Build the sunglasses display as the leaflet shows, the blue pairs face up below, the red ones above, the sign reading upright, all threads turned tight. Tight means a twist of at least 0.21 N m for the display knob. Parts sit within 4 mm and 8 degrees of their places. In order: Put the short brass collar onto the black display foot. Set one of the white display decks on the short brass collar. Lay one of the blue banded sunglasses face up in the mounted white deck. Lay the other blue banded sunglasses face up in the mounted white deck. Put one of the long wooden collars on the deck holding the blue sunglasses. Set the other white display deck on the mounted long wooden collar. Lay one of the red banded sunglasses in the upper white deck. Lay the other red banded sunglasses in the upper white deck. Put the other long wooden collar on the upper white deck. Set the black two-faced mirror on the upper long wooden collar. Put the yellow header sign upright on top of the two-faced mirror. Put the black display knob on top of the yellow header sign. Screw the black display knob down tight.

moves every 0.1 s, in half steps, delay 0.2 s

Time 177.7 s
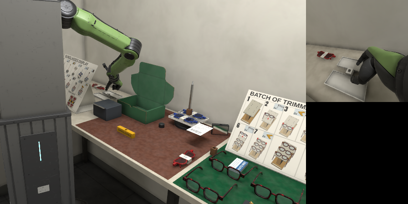C520 R439629655450580534566510574027t515518624i515576626m506543574r490540566e478548567

R479544534511500506500
R478544530509500505500
R485536521505500502500
R492522512503500501500
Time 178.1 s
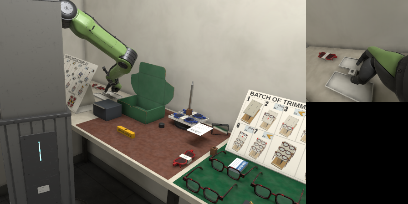C520 R436635660447576538566508575027t515518624i515576626m506543574r490540566e470561563

R495510504
hold
hold
hold
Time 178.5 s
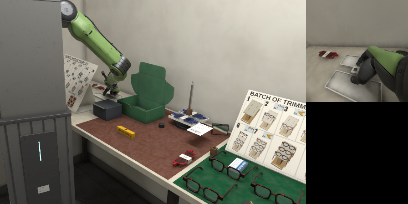C520 R433641663446574540565507575027t515518624i515576626m506543574r490540566e464569563

Rt500506500i500494500
hold
Ri500494500
Rt500504500i500494500
Rt500504500i500494500
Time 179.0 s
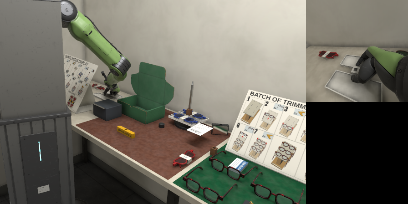C520 R434641663446574540566507575019t515523624i515571626m506543574r490540566e464569563

Ri500493500
R500500500t500504500i500493500
Rt500504500
Rt500507498i501492497m500500499
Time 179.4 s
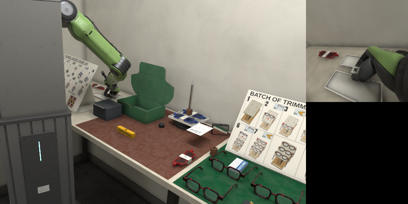C520 R434640663446574540566507575014t515526624i515565626m506543574r490540566e464569563

Rt501515496i502485495m500500497r500500497
Rt502521493i504480492
Rm500500497r500500497
Rt502518495i503482494m500500497r500500497
Rt501511498i500488497m500500497
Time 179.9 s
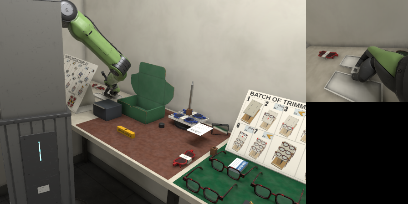C520 R434641663446574540566507575011t515528624i517563626m506544571r490540563e464569563

Rt501509498i500490497m500500497r500500497
Rm500500497r500501497
Rm500500497
R503484503502498499500t502510498m500500497r500501497
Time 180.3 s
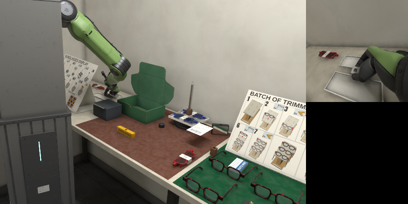C520 R434640663446574540566507575012t515527624i515563626m506544567r490541559e464569563

R510456509504492500500
R507426517507484501500m500501498r500501498
R498402522510474503500t502511497i502489497m500501498
R484390530508464503500t502513497i502487496r500501499
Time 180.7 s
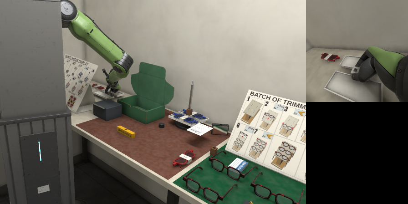C520 R435632665443572539561505579012t515527624i515563626m506544564r490542556e470561566

R470390533508458503500t502515496i502485495
R462392535506454504500t502517495i503483494
R458392534505450502500t502519495i503481494
R456392531504446500500t502521494i503480493
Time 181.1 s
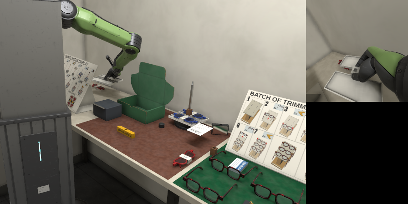C520 R430611670433569527538501592012t515527624i515563626m506545563r490543555e477542576

R458390523504446500500
R458390515504446499500
R460388508503446497500
R460388497500446496500
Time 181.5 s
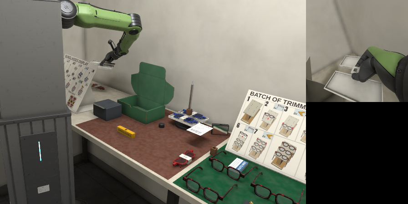C520 R420587675427569500498499600011t515528624i515563626m506545563r490543555e476520591

R460390486500446494500
R456404472499446492500
R451422457496448491500
R448452450494456491500
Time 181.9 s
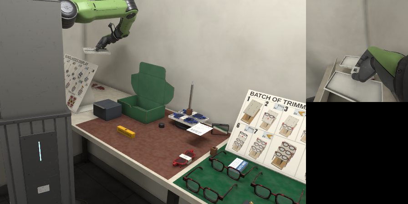C520 R412563673437572472458499591011t515528624i515563626m506545563r490543555e468500601

R449486447493466492500
R463504457494478496500
R485504480
R498500494498498501500
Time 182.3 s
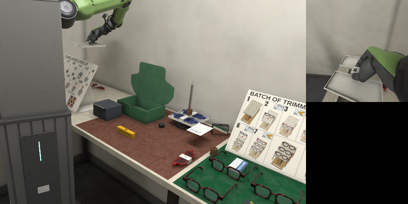C520 R402556662454574451433507574011t515528624i515563626m506545563r490543555e460488606

hold
hold
B500500497
B500500488
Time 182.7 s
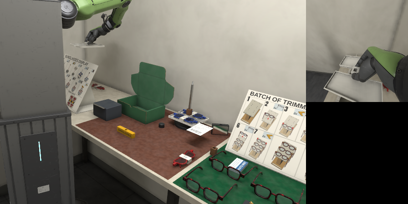C520 R401556660455574450431507572011t515528624i515563626m506545563r490543555e459487607

B500500476
R504500500 B500500463
B500500452
B500500443
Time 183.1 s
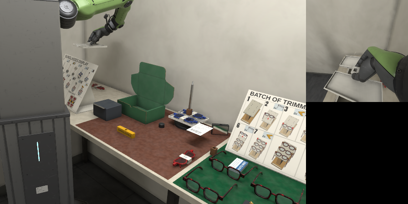C520 R411556658451574453436507577011t515528624i515563626m506545563r490543555e465487601

R502498499 B500500436
B500500430
B501500426
B501500425
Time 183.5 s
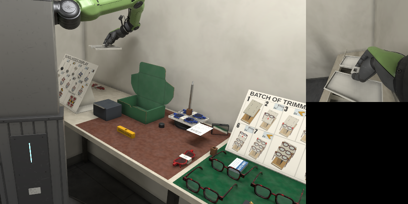C520 R439556648443573463452507588011t515528624i515563626m506545563r490543555e481487581

B501500425
B501500428
B501500434
B501500441
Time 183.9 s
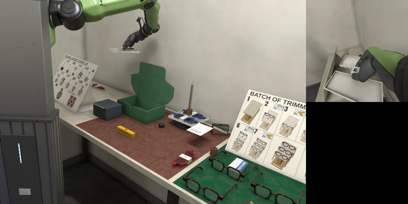C520 R468556630436573477474507596011t515528624i515563626m506545563r490543555e494487555

B501500450
B501500459
B501500471
R496498502 B500500484
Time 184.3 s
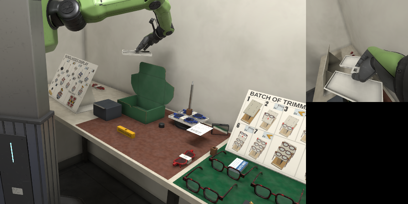C520 R484556615433573487488507599011t515528624i515563626m506545563r490543555e499487540

hold
hold
hold
R499500502
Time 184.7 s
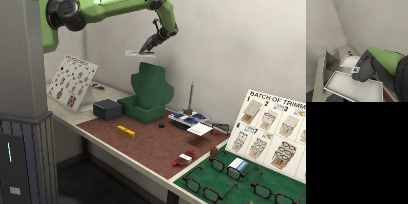C520 R489556610433573489492507599011t515528624i515563626m506545563r490543555e500487532

hold
R498500499500500500500
hold
hold
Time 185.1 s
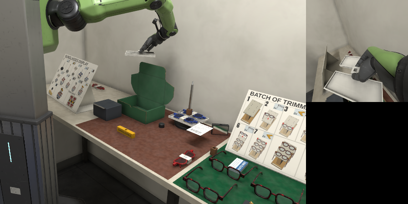C520 R488556611433574489492507599011t515528624i515563626m506545563r490543555e500487533

R520496481501502510500
R545494461502504517500
R571498451502510517500
R588500449501516514500
R597502449500520509500
